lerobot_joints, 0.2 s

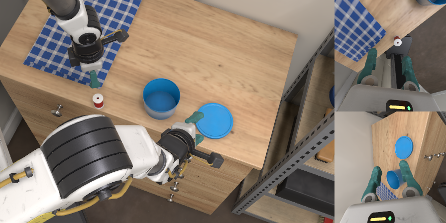R joints 4 49 7 114 -30 -35 65, 550 -89 166, 71 36 -61, -25 -68 -69, 40. L joints -2 35 2 124 -5 21 -3, 389 156 144, 0 0 -100, -19 -98 0, 56. Torso joints 819. Camera 275 -356 1078, 23 33 -91, 90 -43 7
{"right_j1.pos": 3.5, "right_j2.pos": 48.6, "right_j3.pos": 7.1, "right_j4.pos": 114.2, "right_j5.pos": -30.2, "right_j6.pos": -35.0, "right_j7.pos": 65.5, "right_grip.pos": 56, "left_j1.pos": -1.8, "left_j2.pos": 35.4, "left_j3.pos": 2.5, "left_j4.pos": 124.0, "left_j5.pos": -4.6, "left_j6.pos": 20.5, "left_j7.pos": -2.9, "left_grip.pos": 78, "t1.pos": 818.7}

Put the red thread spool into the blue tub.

{"right_j1.pos": 11.0, "right_j2.pos": 56.9, "right_j3.pos": 11.6, "right_j4.pos": 106.7, "right_j5.pos": -43.3, "right_j6.pos": -39.5, "right_j7.pos": 76.1, "right_grip.pos": 56, "left_j1.pos": -3.7, "left_j2.pos": 40.7, "left_j3.pos": 2.1, "left_j4.pos": 122.5, "left_j5.pos": -5.4, "left_j6.pos": 16.8, "left_j7.pos": -2.5, "left_grip.pos": 78, "t1.pos": 818.8}
